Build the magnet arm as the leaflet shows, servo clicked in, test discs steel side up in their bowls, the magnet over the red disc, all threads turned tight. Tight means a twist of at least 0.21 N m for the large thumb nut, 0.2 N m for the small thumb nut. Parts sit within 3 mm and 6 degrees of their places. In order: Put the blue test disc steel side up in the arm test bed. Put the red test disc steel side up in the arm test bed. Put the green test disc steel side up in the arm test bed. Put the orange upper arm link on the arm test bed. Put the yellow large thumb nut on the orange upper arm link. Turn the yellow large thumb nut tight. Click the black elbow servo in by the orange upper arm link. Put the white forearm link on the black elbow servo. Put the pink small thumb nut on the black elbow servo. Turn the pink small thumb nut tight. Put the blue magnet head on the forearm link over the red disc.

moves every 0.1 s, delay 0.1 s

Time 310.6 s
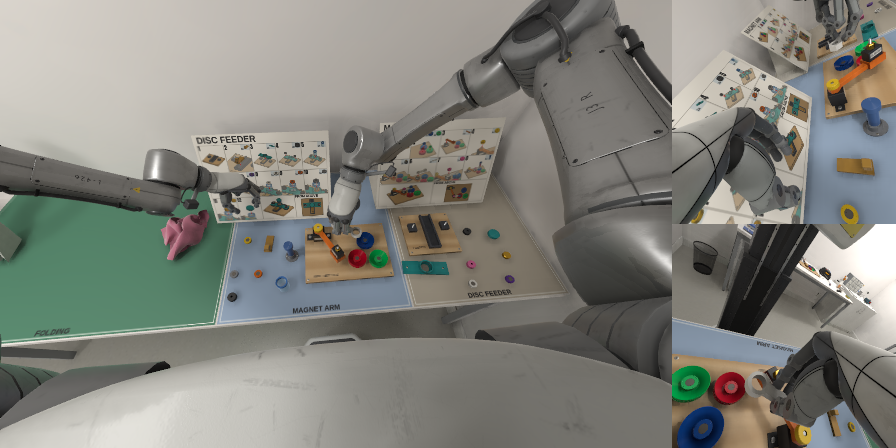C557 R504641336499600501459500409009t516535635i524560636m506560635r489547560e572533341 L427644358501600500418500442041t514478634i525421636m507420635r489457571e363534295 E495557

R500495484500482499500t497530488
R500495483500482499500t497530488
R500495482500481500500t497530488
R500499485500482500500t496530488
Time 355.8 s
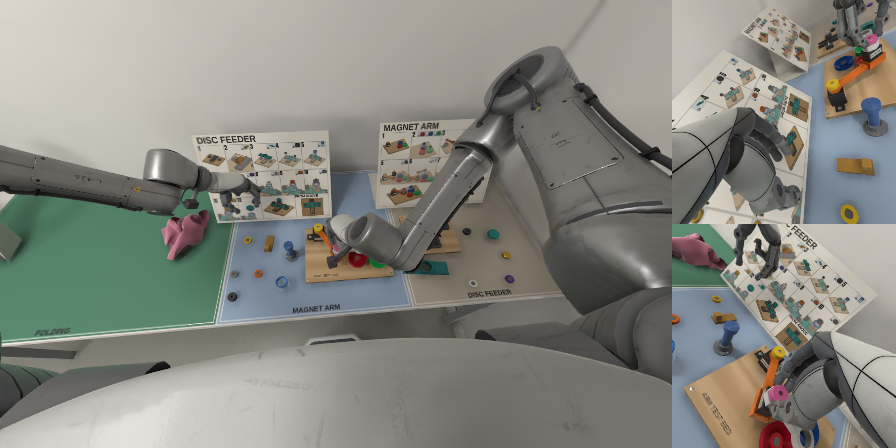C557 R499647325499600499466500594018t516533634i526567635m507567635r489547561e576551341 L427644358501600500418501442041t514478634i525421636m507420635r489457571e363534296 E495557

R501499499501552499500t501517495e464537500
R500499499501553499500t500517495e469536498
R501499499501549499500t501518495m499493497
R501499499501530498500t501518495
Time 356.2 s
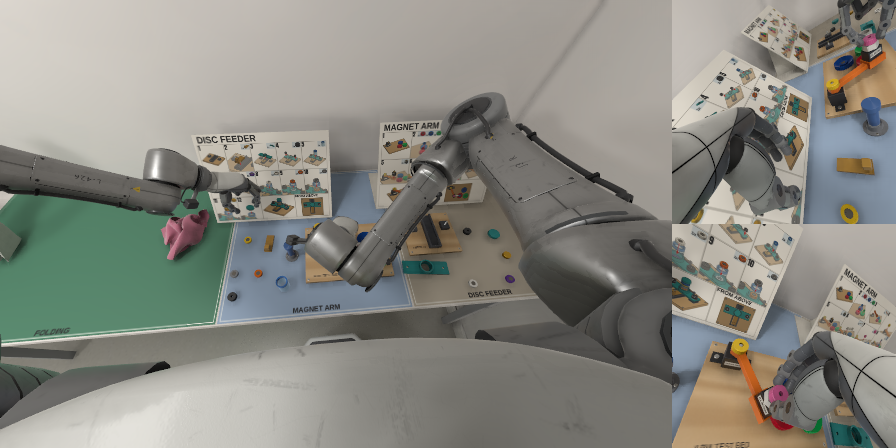C557 R499647325498600500543501590018t516532634i526566635m507567635r489547561e563567341 L427644358501600500418501442041t514478634i525421636m507420635r489457571e363534296 E495557

Rt501518495
Rt500518495
R501499499500500500500t500518495
Rt500518495
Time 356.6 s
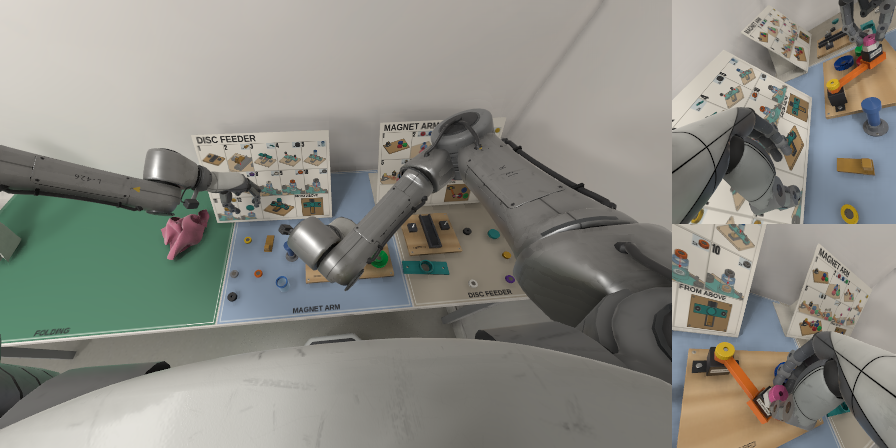C557 R499647325500600500558500582018t516533634i526566635m507567635r489547561e559573340 L427644358501600500418501442041t514478634i525421636m507420635r489457571e363534296 E495557

Rt500513496i499495498m500494497
Rt500504499i500498499m500498499
Rt500499500i500501500m500501500
hold
Rt500499500m500501500
Ri500501500m500501500
R501499499t500497500i500503500m500503500
Rt499497500i500504500m500503500
Ri500503500
Rt500500499m500502500r500498505
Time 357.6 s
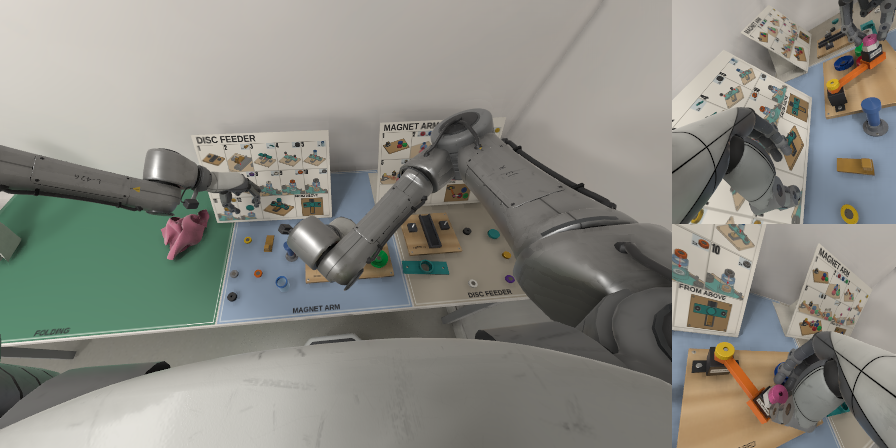C557 R499646325500600500558500582026t515528635i526570635m507571635r489547561e559573340 L427644358501600500418501442041t514478634i525421636m507420635r489457571e363534296 E495557

R501499499500496500500t500501500r500497507
R501499499500478500500i499500500r500497507e509483504
R501500499501459500500r500499506e515469506
R502500499500450501500
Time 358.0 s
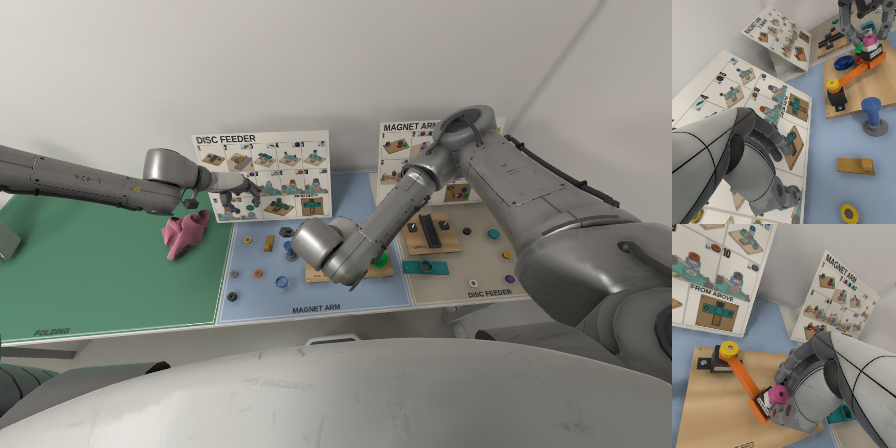C557 R499646325500600500546500589028t515528634i526572635m507572635r489544567e561570341 L427644358501600500418501442041t514478634i525421636m507420635r489457571e363534295 E495557

R502499498500447501500e534461502
R502498498500447501500r500500501
R501499498500447500500e537463495
R501499499499447500500e537462493
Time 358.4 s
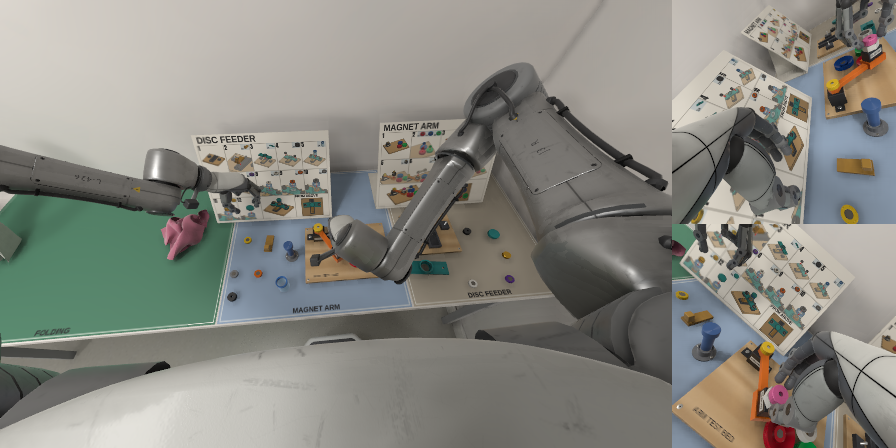C557 R499647325500600501470499595028t515529635i525572635m507573635r489543571e572555342 L427644358501600500418501442041t514478634i525421636m507420635r489457571e363534296 E495557

R501499499499447501500e533465491
R502499499499448501500
R502499499499448501500
R502498499498447500500
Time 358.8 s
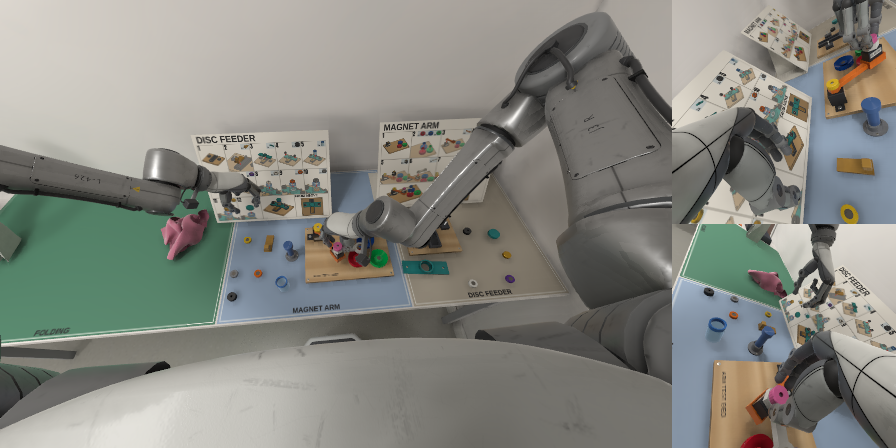C557 R498647325501600502411500545028t515528635i525572635m507573635r489543571e583540339 L427644358501600500418501442041t514478634i525421636m507420635r489457571e363534296 E495557

R502499499498447500500
R502499499499448500500
R501499500499448500500e484509506
R500499500499448499500
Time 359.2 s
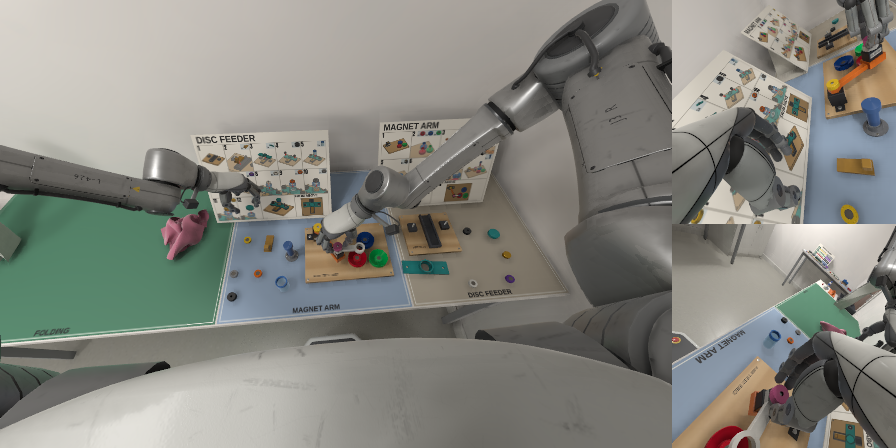C557 R499646325500600502405500468028t515528635i525572635m507573635r489543571e584537338 L427644358501600500418500442041t514478634i525421636m507420635r489457571e363534295 E495557

R501500499499448499500
R500499499499447499500
R500499499499451499500
R500499499499470499500
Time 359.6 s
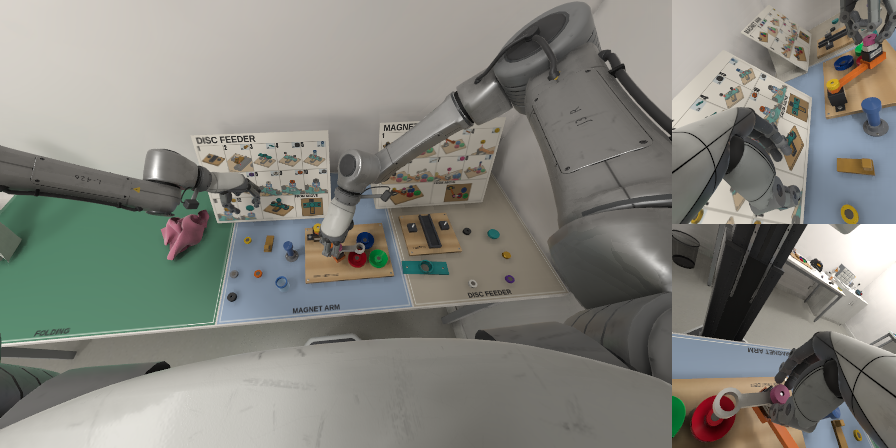C558 R499647325499600501457500410028t515528635i525572635m507573635r489543571e570540342 L427644358501600500418500442041t514478634i525421636m507420635r489457571e363534295 E495557

R500499499500489499500
hold
hold
hold
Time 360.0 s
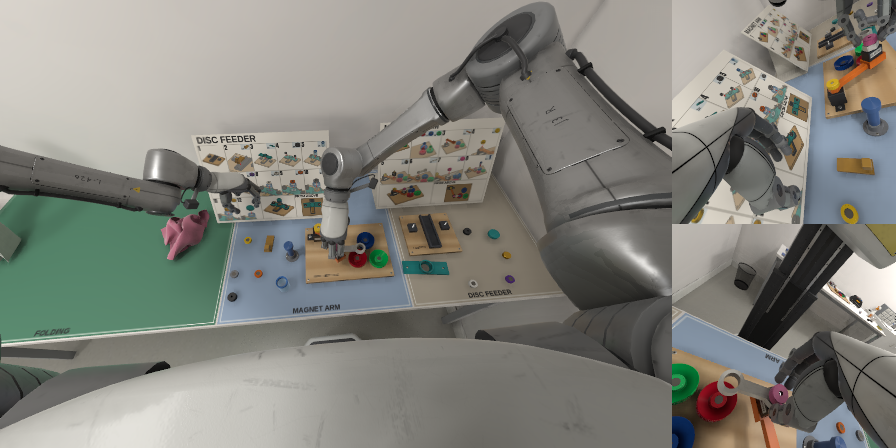C557 R499647325499600501483500401028t515528635i525572635m507573635r489543571e563540343 L427644358501600500418501442041t514478634i525421636m507420635r489457571e363534295 E495557

hold
Rt501505500i500498501m500496500
Rt501506500i500496501m500495500
Rt501506500i500495500m500495500
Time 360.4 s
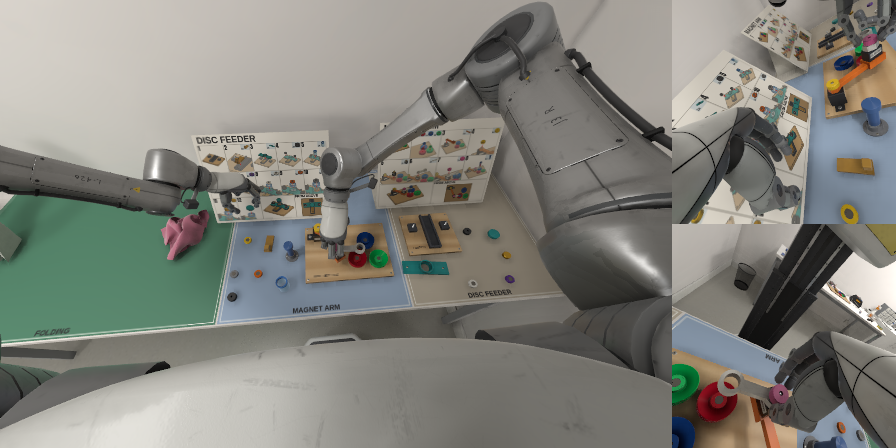C557 R499647325500600500483500401026t515529635i525572635m507572635r489543571e563540343 L427644358501600500418501442041t514478634i525421636m507420635r489457571e363534295 E495557

Rt500501500i500493500m500495500
Rt501505499i500497499m500498499
Rt501512497i499495498m500495498r500500498
Rt502519494i499493497m499493496r500500497
Rt502520493i499491497m499492496r500500497
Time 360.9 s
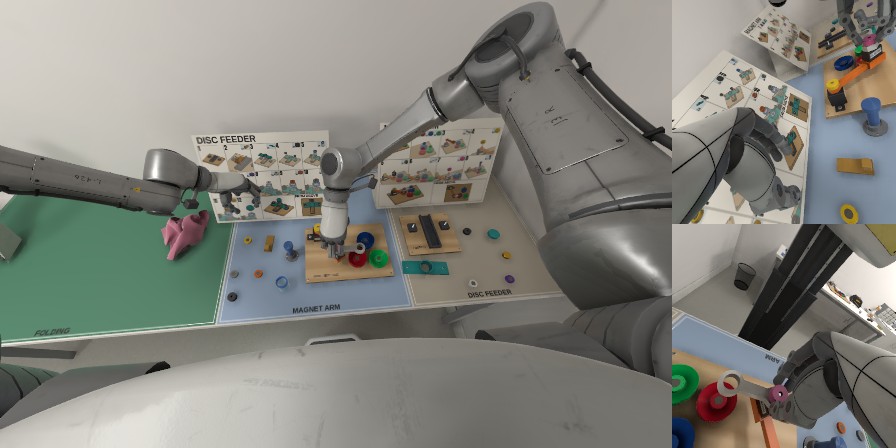C557 R499647325500600500483500401020t515532635i526568636m507568636r489543571e563540343 L427644358501600500418501442041t514478634i525421636m507420635r489457571e363534295 E495557

R502499498500512500500t502519494i499490497r500500497
R502499498500533500500t502518494i498490497m500492497r500500497
R502499498500547500500t502518494r500500497
R502499498500552501500t502518494r500501497
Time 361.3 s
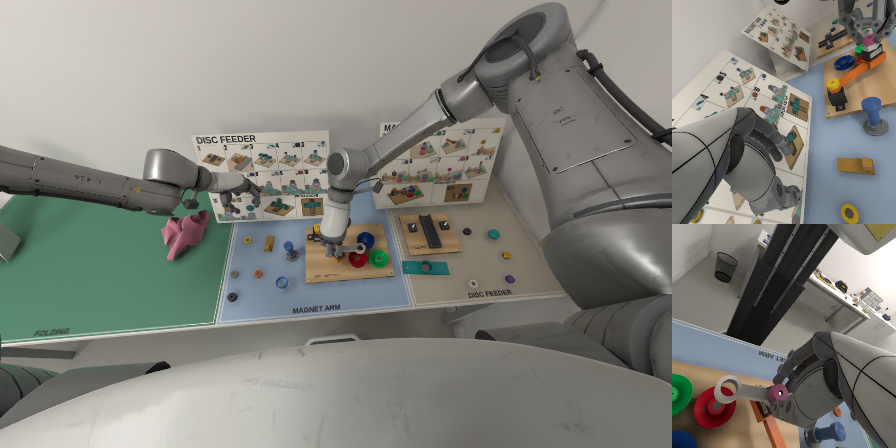C558 R499647325500600501461501408018t516533634i527567635m506567635r489543566e569540342 L427644358501600500418501442041t514478634i525421636m507420635r489457571e363534295 E495557

R502499498500553501500t502519494r500501497
R501499498500553501500t502518494r500501497
R501499498500553501500t502518494r500501497
R501499498500553501500t502518494
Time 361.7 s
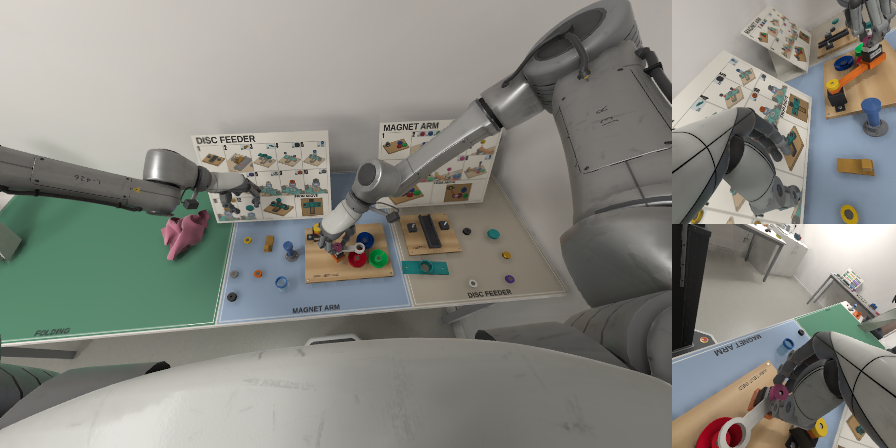C557 R498647325501600500407501463018t516533634i526567635m506567635r489544563e583538338 L427644358501600500418500442041t514478634i525421636m507420635r489457571e363534295 E495557

R500499498501552501500t501519494r500501499
R500498498501552501500t501519494r500502499
R500499499501552501500t501519494e486521506
R500499499501553500500t501519494
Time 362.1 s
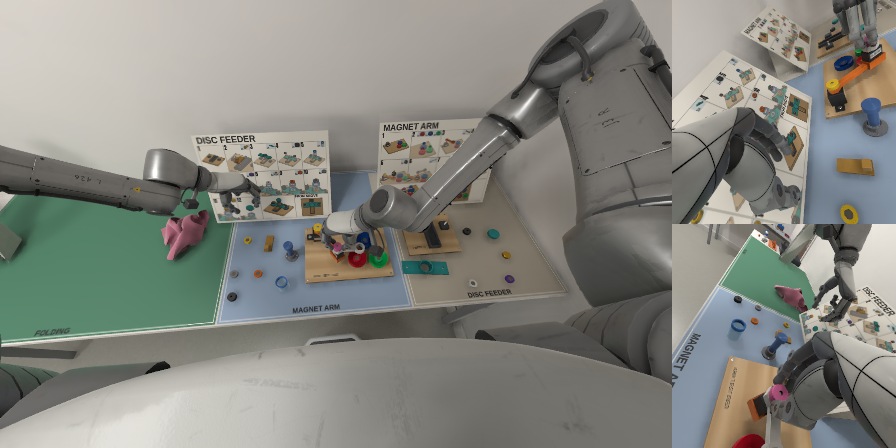C557 R498647325500600499409500541018t516533634i526567635m506567635r489546561e584539338 L427644358501600500418500442041t514478634i525421636m507420635r489457571e363534295 E495557

R500499499501553499500t501519494e470533509
R500499499501552499500t501519494e466533508
R500498499501552499500t501519494e463535505
R500499499501553499500t501519494e464537502
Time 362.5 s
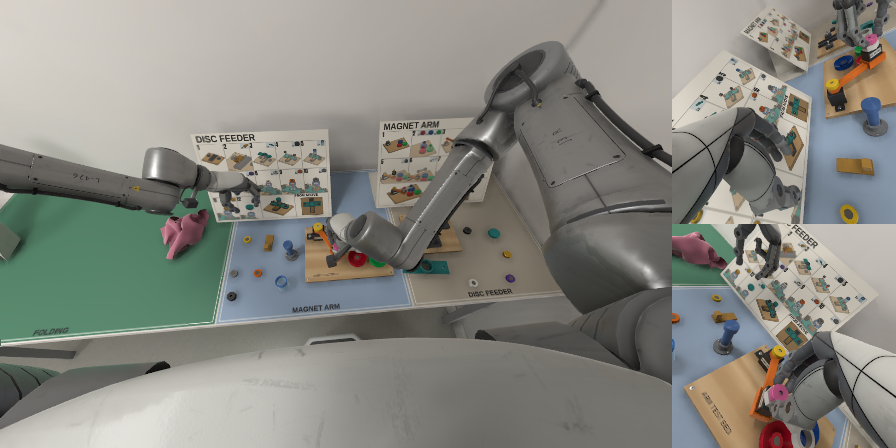C557 R499646325499600499465501594018t516533634i526567635m506566635r489547560e573552342 L427643358501600500418500442041t514478634i525421636m507420635r489457571e363534296 E495557

R501499499502553499500t501519494
R501499499502552499500t501519494e473537496
R501499499501540499500t501519494
R501498499501519499500t501519494
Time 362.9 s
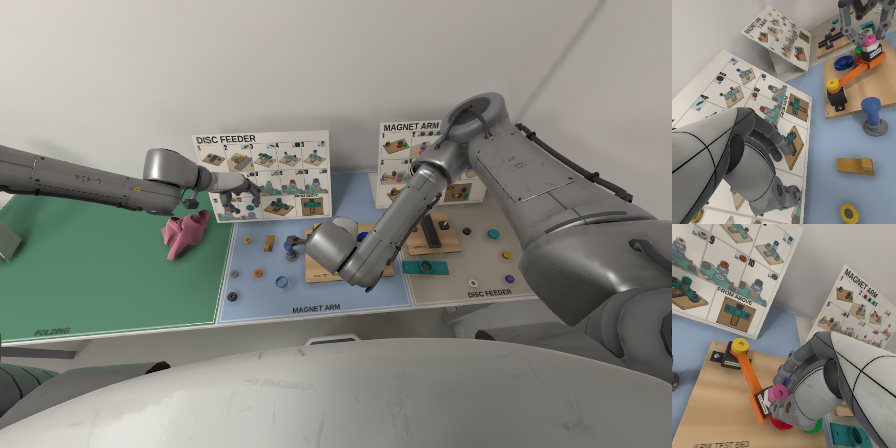C557 R499647325498600500543501590018t516533634i526567635m506566635r489547560e561569341 L427644358501600500418501442041t514478634i525421636m507420635r489457571e363534296 E495557

R501498499500505499500t501519494
R501499499500501499500t501519494
Rt501519494
Rt501519494m500494498
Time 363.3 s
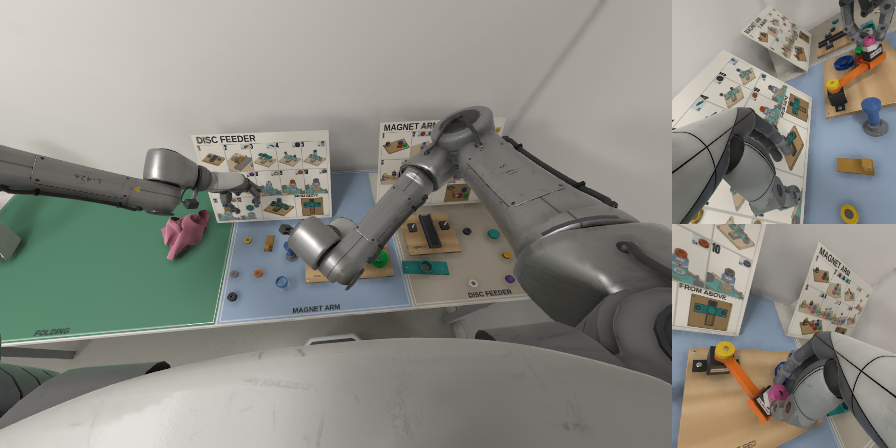C557 R499647325500600500558500582018t516533634i526567635m506566635r489547560e559572340 L427644358501600500418500442041t514478634i525421636m507420635r489457571e363534295 E495557

Rt501519494
Rt501519494
R502498500t501519494
Rt501519494
Rt501519494
Rt501519494
Rt501519494
Rt501514496i498493498m500495498
Rt500505499i499498499m500498499
Rt500499500i500501500m500501500
hold
Ri500501500m500501500
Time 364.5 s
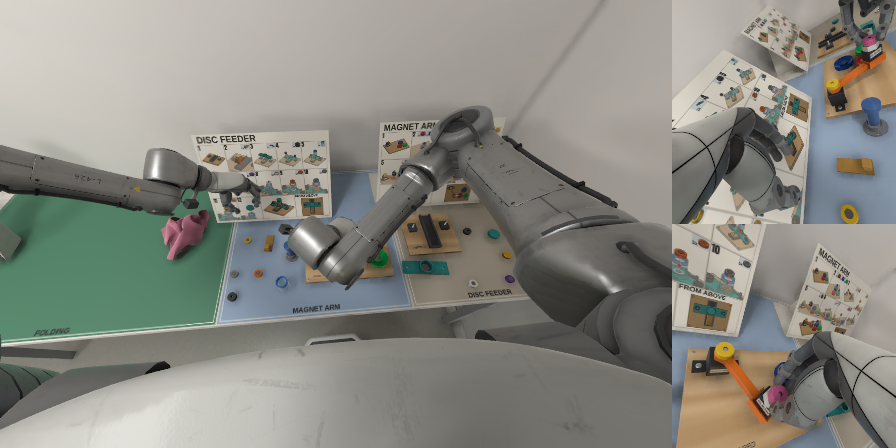C557 R499647325500600500558500582022t515530635i526568636m507567635r489547560e559572340 L427644358501600500418501442041t514478634i525421636m507420635r489457571e363534296 E495557

Rt500500499i500501500m500501500
Rt500498500i500503500m500503500
Rt500497500i500503500m500504500
Ri500503500
Rt500499500m500502500r500499503
R501499499500496500500t500501500r500499505
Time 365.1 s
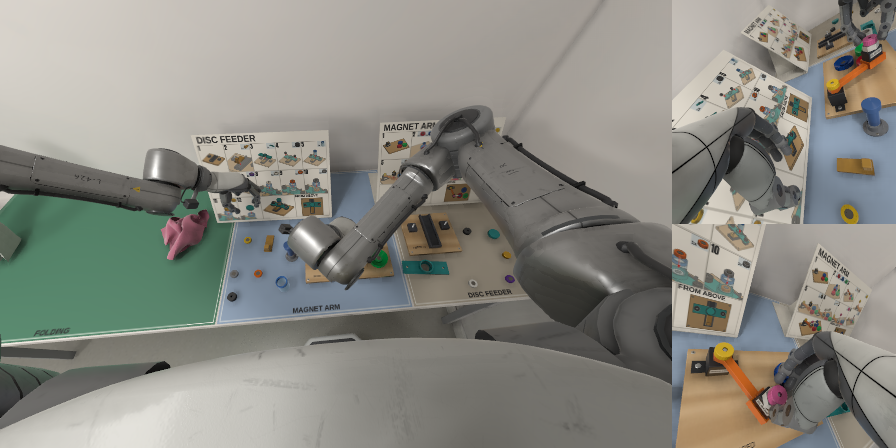C557 R499646325500600500558500582028t515527634i526572636m507572635r489547560e559572340 L427644358501600500418501442041t514478634i525421636m507420635r489457571e363534296 E495557

R501499499500478500500r500499506
R501500499500459500500r500499506e517471505
R502499499500450501500r500499505e524462504
R502499498500447501500r500498504e532460502
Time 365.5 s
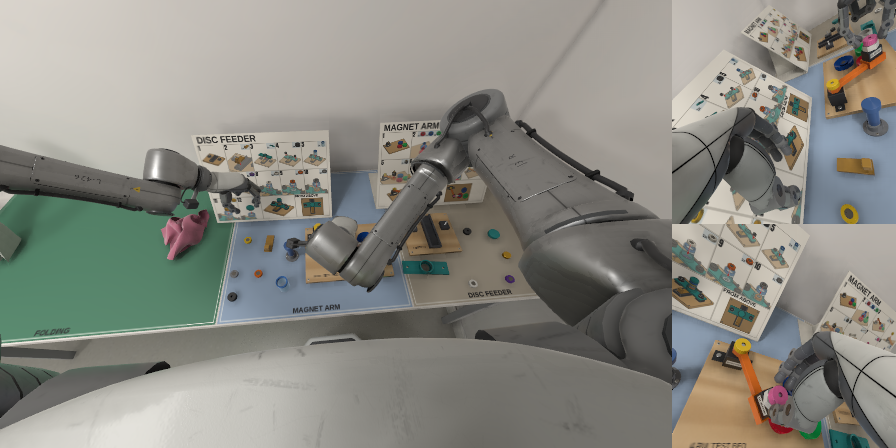C557 R499647325500600500520500598028t515528634i526572636m507572635r489545567e562566341 L427644358501600500418501442041t514478634i525421636m507420635r489457571e363534296 E495557

R502499498500447501500
R501499499500447501500r500499502e538463495
R501499499499447501500
R502498498499447500500e541475488
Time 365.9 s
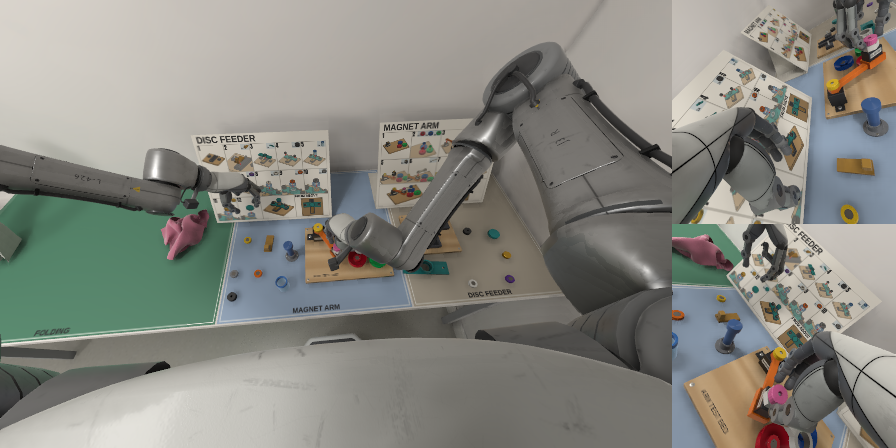C557 R498647325500600501443499582028t515528634i526572636m507572635r489544571e575550341 L427644358501600500418500442041t514478634i525421636m507420635r489457571e363534296 E495557

R502498499499447501500
R502499499499448501500
R502499500499448501500
R501498500499447501500
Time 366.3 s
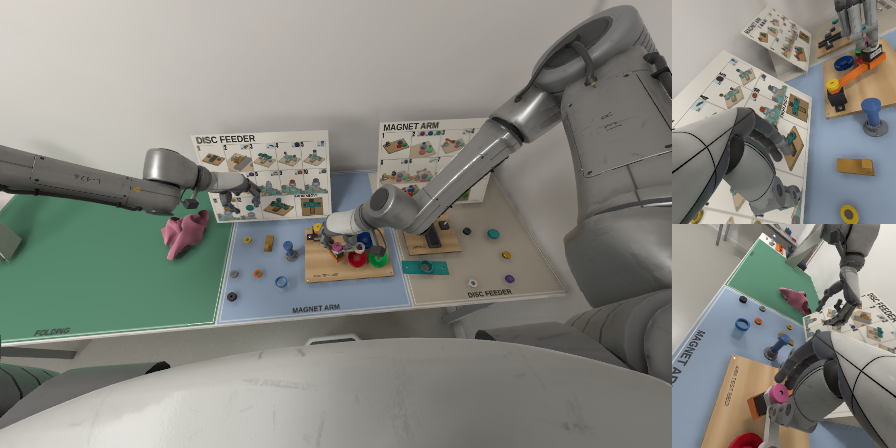C557 R499647325500600502401500517028t515528634i526572636m507572635r489544571e586540338 L427644358501600500418500442041t514478634i525421636m507420635r489457571e363534296 E495557

R501498500499447500500
R501499500499448499500e480506507
R500499500499448499500
R501500500499448499500
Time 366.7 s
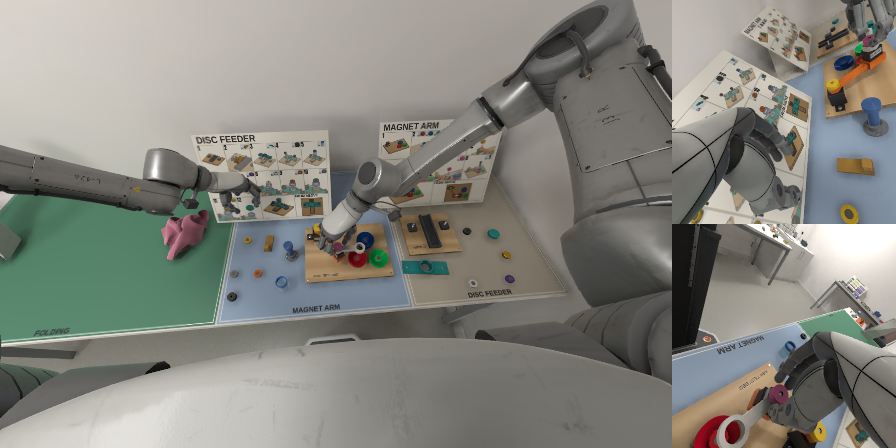C557 R499646325499600502419500441028t515528634i526572636m507572635r489544571e582538339 L427644358501600500418500442041t514478634i525421636m507420635r489457571e363534295 E495557

R500499499499448499500e453503510
R500499499499451499500
R499499499500470498500
R500499499500490499500
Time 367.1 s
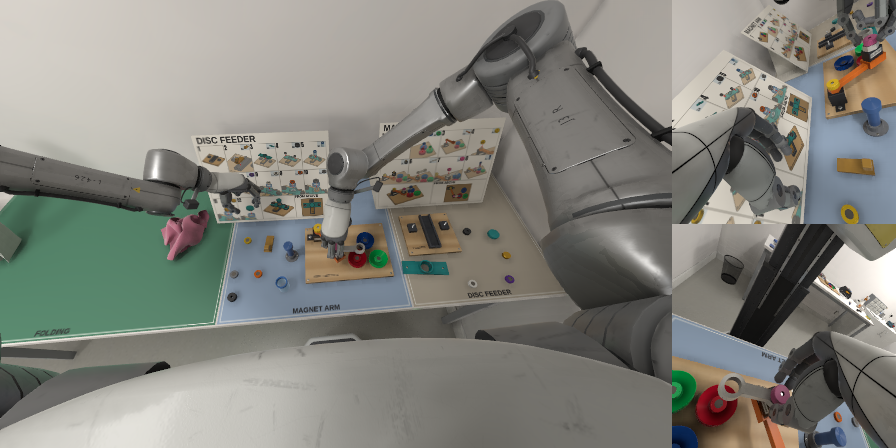C558 R499647325499600500479500402028t515528634i526572636m507572635r489544571e566540342 L427644358501600500418500442041t514478634i525421636m507420635r489457571e363535295 E495557

hold
hold
hold
hold
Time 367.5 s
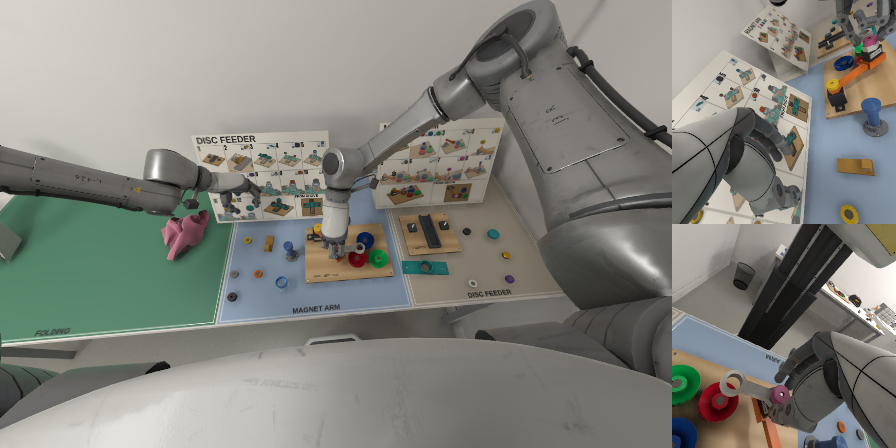C557 R499647325499600500482500402028t515528634i526572636m507572635r489544571e563540343 L427644358501600500418500442041t514478634i525421636m507420635r489457571e363535295 E495557

R499500498
hold
hold
hold
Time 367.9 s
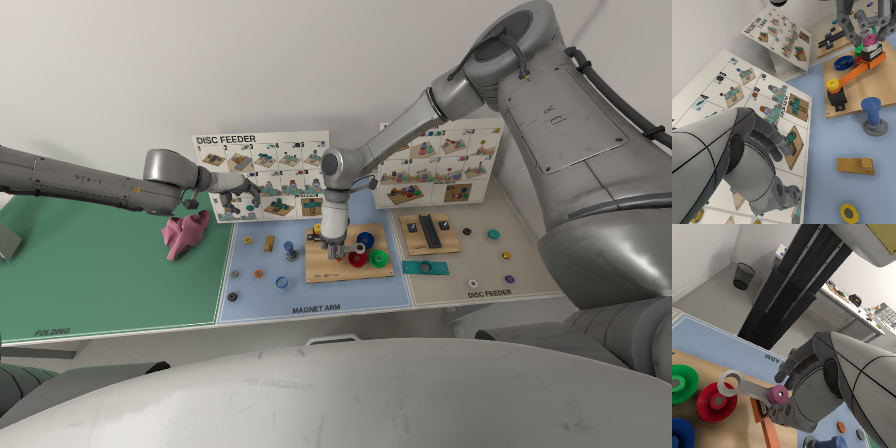C557 R499647325499600500482500402028t515528634i526572636m507572635r489544571e562540343 L427644358501600500418501442041t514478634i525421636m507420635r489457571e363535295 E495557

Rt501504500i500496500m500497500
Rt501506500i500494500m500495500
Rm500495500
Rt500500499i500494500m500495500
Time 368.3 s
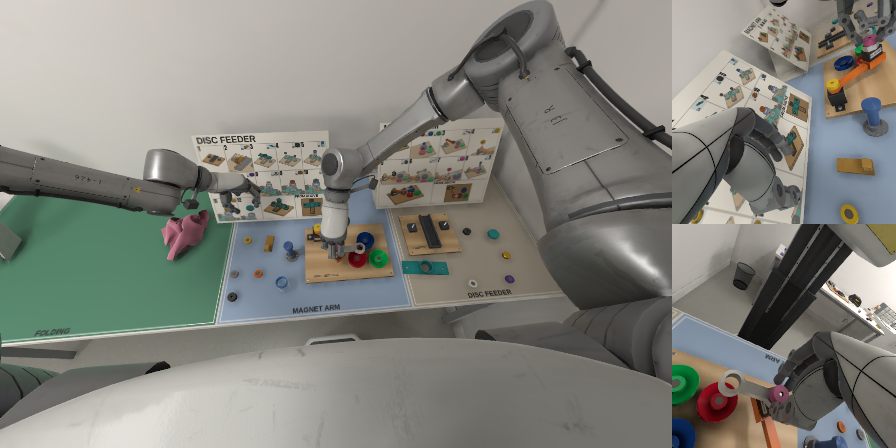C557 R499647325499600500482500402021t515531635i526568636m507569636r489544571e562540343 L427644358501600500418501442041t514478634i525421636m507420635r489457571e363535295 E495557

Rt500504499i499498499m500498499
Rt501512497i499495498m500496498r500500498
Rt502519495i498494497m500494497r500500497
Rt502519495i499492498m500492497r500500497
R501499499500511500500t502518495r500500497
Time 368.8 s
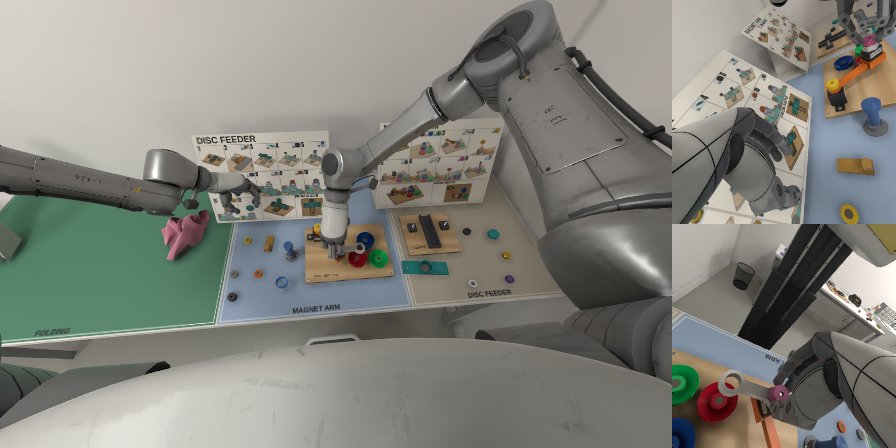C557 R499647325499600500482500402019t516533634i526567635m507568635r489544569e562540343 L427644358501600500418500442041t514478634i525421636m507420635r489457571e363535295 E495557

R501499498500532500500t501517495r500500497
R501499498500547500500t501517495i498491497r500500497
R501499498500552501500t501517495r500500497
R501499499500553501500t501517495r500501497
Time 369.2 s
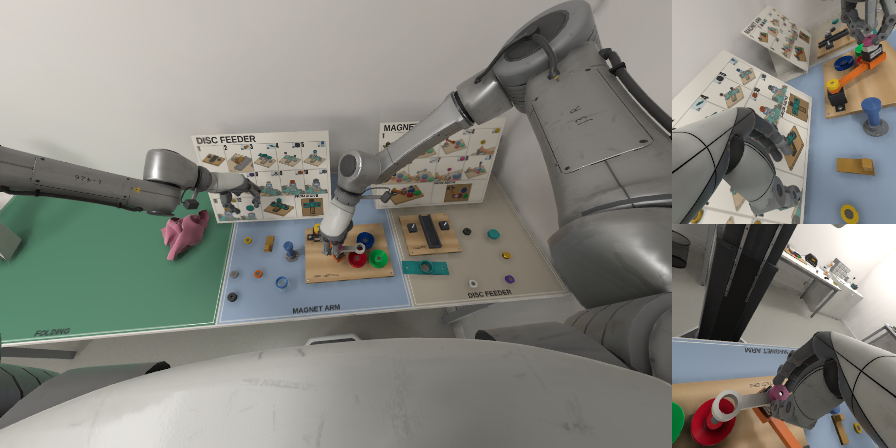C558 R499647325501600500436501423018t516533634i526567636m507567635r489544565e573539341 L427644358501600500418501442041t514478634i525421636m507420635r489457571e363535295 E495557

R501499499500552501500t501517494r500501497
R501499499500552501500t501517494r500501497
R501499499501553501500t501517495r500501498
R500499499501553501500t501517495
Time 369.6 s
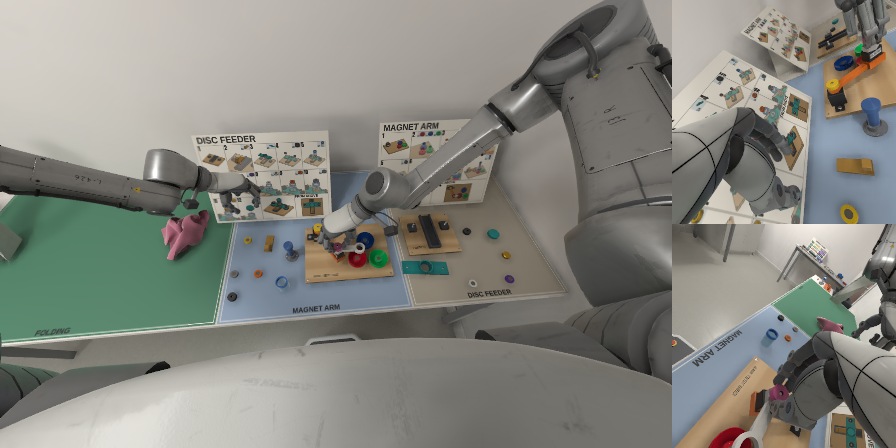C557 R499647325500600499400500493018t516533634i526567635m507567635r489545562e585537338 L427644358501600500418501442041t514478634i525421636m507420635r489457571e363535295 E495557

R500499499501552501500t501517495r500501499
R501499499501552500500t501518495e488524505
R501499499501552500500t501518495e479527509
R501499499501552500500t501517495
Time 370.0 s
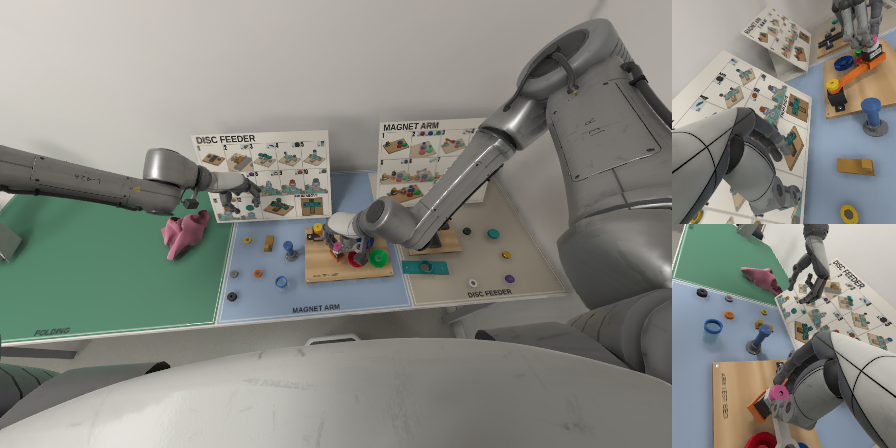C557 R498646325499600499425500566018t516533634i526567635m507567635r489546560e584543339 L427644358501600500418500442041t514478634i525421636m507420635r489457571e363534296 E495557

R501499499501552499500t501518495e466537507
R501499499501552499500t501518495e461536505
R501499499501552499500t501518495e463536502
R501499499501552499500t501518495
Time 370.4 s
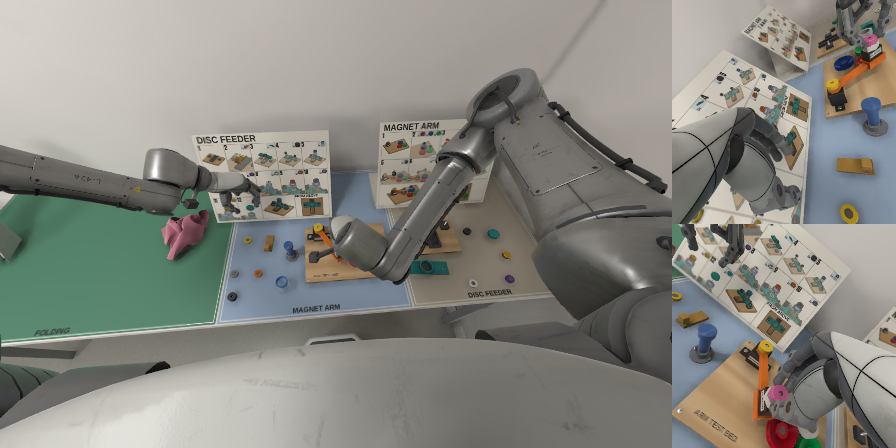C557 R499647325498600499495501600018t516533634i526567635m507567635r489546560e571559341 L427644358501600500418501442041t514478634i525421636m507420635r489457571e363534296 E495557

R501499499501552498500t501518495e472539495
R501499499501540498500t501518495
R501499499501519499500t501518494i499492498
Rt501518494
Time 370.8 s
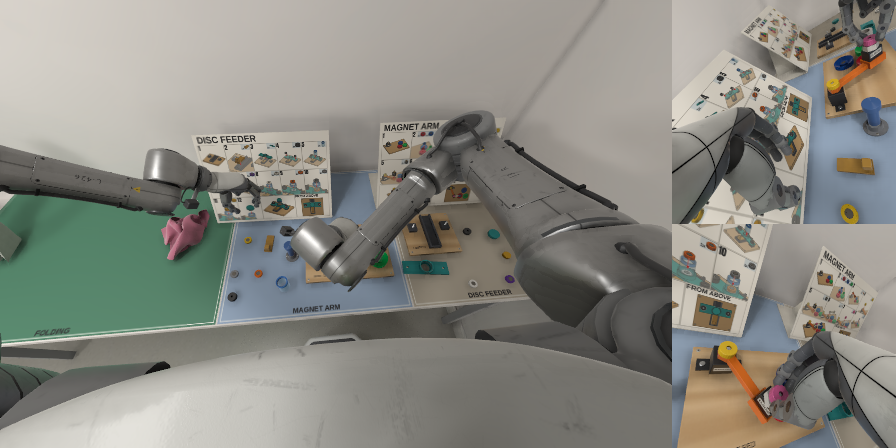C557 R499647325499600500557500582018t516533635i526566635m507567635r489546560e561574340 L427644358501600500418501442041t514478634i525421636m507420635r489457571e364534296 E495557

Rt501518494
Rt501518494
Rt501509498i499496499m500497499
R502499499500500500500t500500501i499500500m500499500
Rt500499500i500501500m500501500
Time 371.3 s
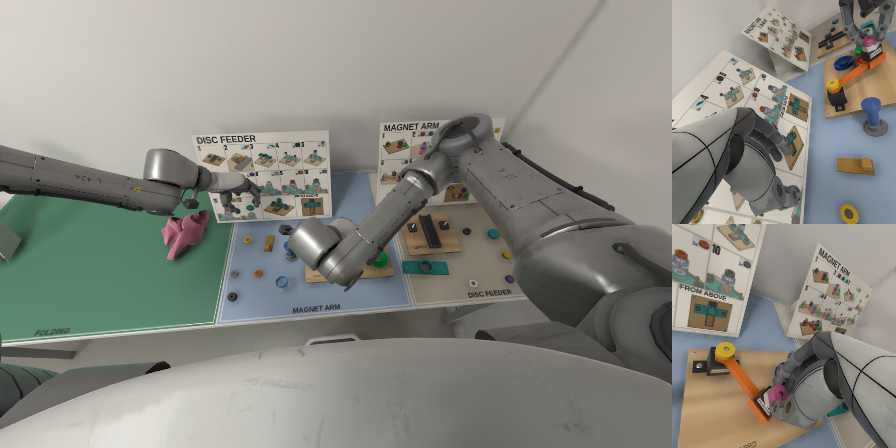C557 R499647325500600500558500582019t515532635i527566636m507567635r489546560e560575339 L427644358501600500418501442041t514478634i525421636m507420635r489457571e363534296 E495557

R501499499
Rt500500499i500501500m500501500
Ri500501500m500502500
Rt499496500i500504500m500504500
Rt499496500
Rr500500501
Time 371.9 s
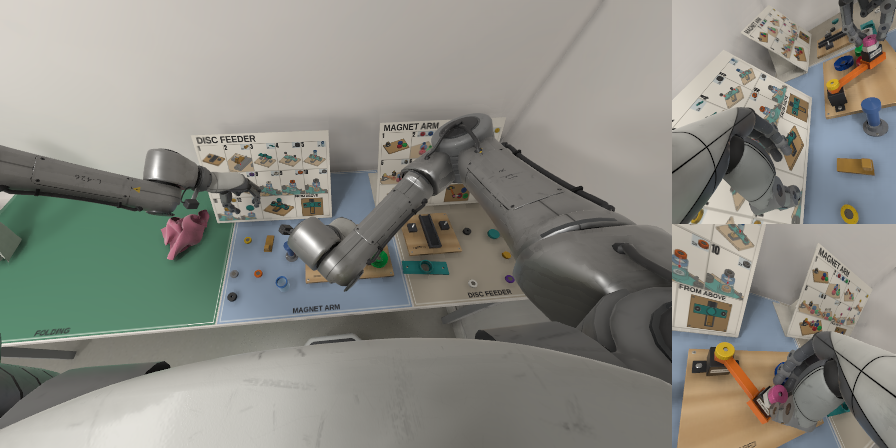C557 R499647325500600500558500582024t515529634i526569636m507570635r489546560e560575339 L427644358501600500418501442041t514478634i525421636m507420635r489457571e363534296 E495557

Rt500501500i500502500r500498505
R501499499500488500500i499501500r500497507
R501499499500467500500r500498507e512473506
R501499499500452500500r500500506
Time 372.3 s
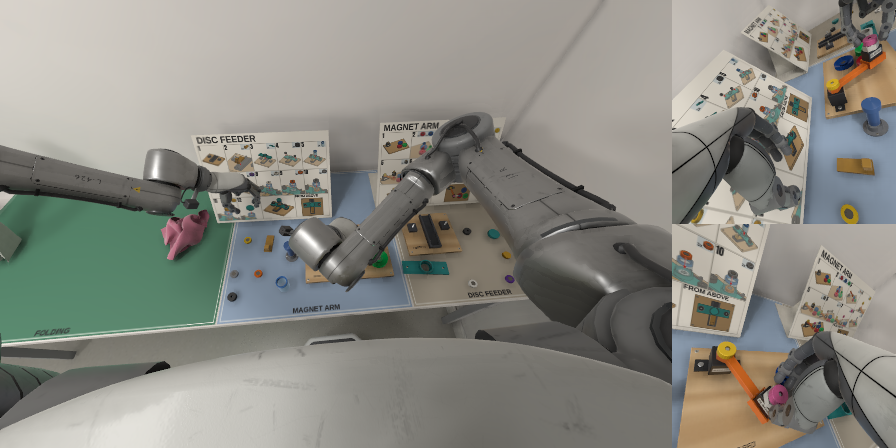C557 R499647325500600500552500586029t515528635i526572636m507572635r489544565e561574340 L427644358501600500418501442041t514478634i525421636m507420635r489457571e363534296 E495557

R502499499500447500500r500500504e530460504
R502499499500447501500e533460500
R502499499500447501500e537459497
R501499499499447501500
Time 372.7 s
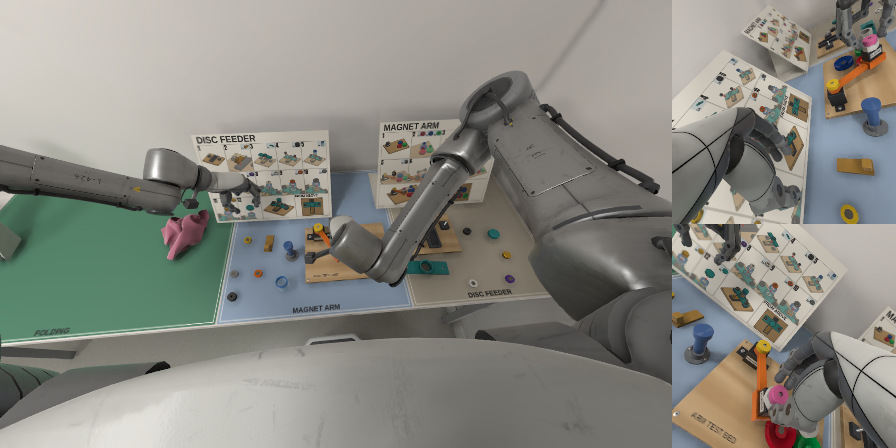C557 R499647325501600501479499598028t515528635i526573636m507572635r489543571e570557342 L427644358501600500418501442041t514478634i525421636m507420635r489457571e363534296 E495557

R501498498499447501500e535464491
R502498499499446501500
R502499499499446501500
R502499499499447501500
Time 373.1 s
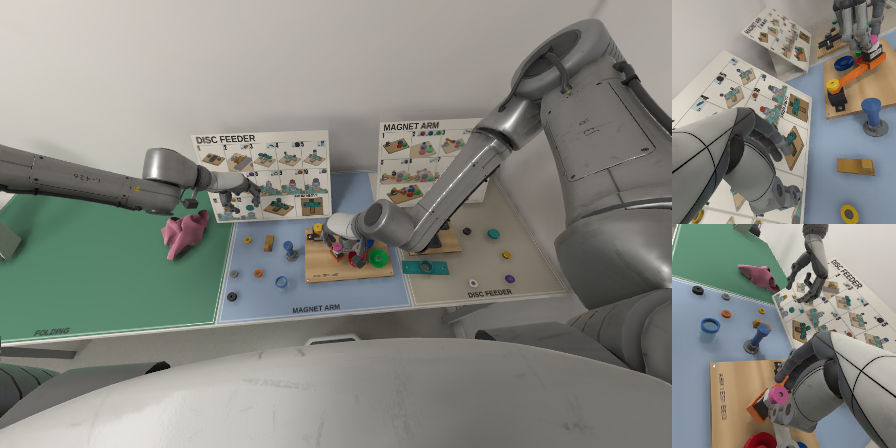C557 R498647325501600501415500552028t515528635i526573636m507572635r489543571e583542339 L427644358501600500418500442041t514478634i525421636m507420635r489457571e363534296 E495557

R502499500499447500500
R502499500499447500500
R501499500498447500500e486508505
R500499500498447499500
